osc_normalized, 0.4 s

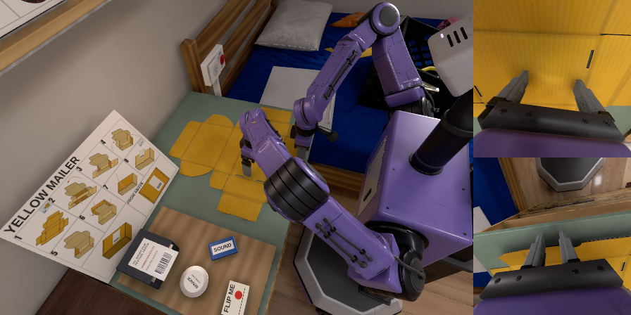R 341 -102 30, -1 -8 -100, -8 99 -8, 30. L 489 4 15, 6 0 -100, 5 100 0, 90. Base. Camera 249 468 751, 33 -50 -80, -89 -44 -10

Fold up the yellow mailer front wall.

[-0.020, 0.000, 0.002, 0.002, 0.034, 0.019, 0.66, 0.033, -0.007, 0.105, -0.044, -0.004, 0.007, -0.91, 0.000, 0.000, 0.000]
